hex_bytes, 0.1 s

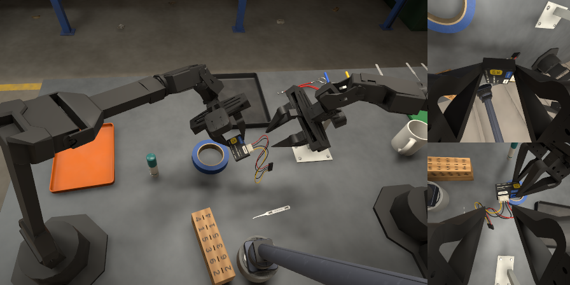R 175 514 384, -58 82 -1, -29 -19 94, 37. L 92 577 418, 51 82 -27, 86 -45 26, 39. Camera 734, 5 82 58, 100 -6 0

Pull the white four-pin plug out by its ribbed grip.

7F18208568138147D475F8008008008008008008EE
